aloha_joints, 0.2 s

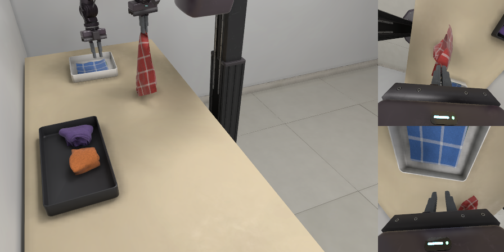R joints 78 52 -99 90 -62 4 27, 492 -211 133, 0 25 -97, -98 -19 -5, 20. L joints 116 18 -101 129 -70 15 126, 306 16 312, 2 -6 -100, 97 25 0, 2. Torso joints 847. Base. Camera 635 1332 803, -30 -74 -60, -93 37 0
[2.025, 0.315, -1.770, 2.251, -1.216, 0.263, 2.207, 0.02, 1.358, 0.900, -1.729, 1.579, -1.079, 0.071, 0.466, 0.18, 0.847, 0.000, 0.000, 0.000]

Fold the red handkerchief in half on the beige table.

[2.025, 0.348, -1.777, 2.268, -1.214, 0.258, 2.190, 0.03, 1.361, 0.883, -1.727, 1.578, -1.085, 0.063, 0.483, 0.18, 0.847, 0.000, -0.003, -0.003]
